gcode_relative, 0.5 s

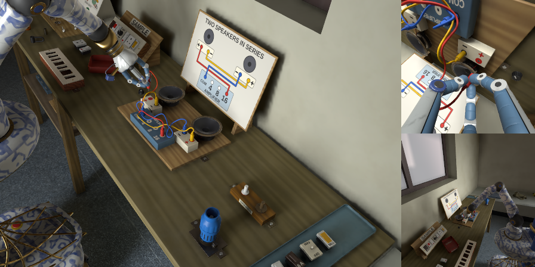R 556 -211 113, 37 -52 -77, 55 79 -27, 7, tips 0 -8 146, 10 6 147, -9 12 146. Base. Camera -258 -992 850, 64 41 -65, 59 -80 8

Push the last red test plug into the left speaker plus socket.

G91 G1 X-0.2 Y-0.3 Z-11.5 A-0.7 B0.2 C0.2 S0.0
